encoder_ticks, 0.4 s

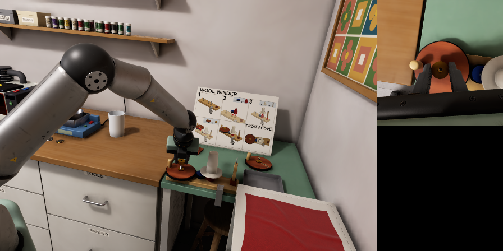R joints 31 38 31 95 5 35 -58, 651 -5 859, 31 33 -89, 72 -69 0, 29. Torso joints 414. Base. Camera 77 -615 1338, 65 67 -37, 74 -67 8
2396,2480,2406,3130,2105,2445,1392,29,414,0,0,2048

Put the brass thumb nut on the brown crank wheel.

2394,2493,2403,3133,2103,2430,1389,0,414,0,0,2048
